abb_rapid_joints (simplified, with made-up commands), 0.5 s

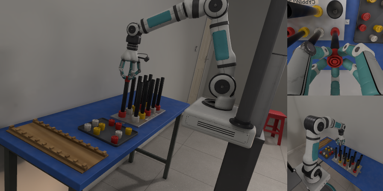R joints -6 12 105 0 62 -29, 548 53 253, 0 0 -100, 81 58 0, 30, tips 0 -23 145, 21 -7 146, 13 18 146, -14 19 146, -22 -8 146. Torso joints 606. Base. Camera -24 1056 475, 40 -88 -26, -88 -45 17
MoveAbsJ [-6.2,12.3,105.5,-0.2,62.0,-29.2], v10, fine, tool0;
g_MoveTo 30.2;
Set_thumb [0.0,-23.4,144.9];
Set_index [21.3,-7.2,145.7];
Set_middle [13.2,18.2,145.7];
Set_ring [-13.5,19.1,146.2];
Set_little [-22.5,-7.9,145.6];
Set_torso [605.9];
Set_base [0.0,0.0,0.0];

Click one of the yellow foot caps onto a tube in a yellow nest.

MoveAbsJ [-6.5,10.8,104.1,-0.2,65.0,-28.9], v30, fine, tool0;
g_MoveTo 37.6;
Set_thumb [0.0,-26.8,146.4];
Set_index [25.3,-8.1,146.1];
Set_middle [15.7,21.7,146.2];
Set_ring [-15.7,22.5,146.7];
Set_little [-26.1,-8.1,146.5];
Set_base [0.0,0.2,0.0];
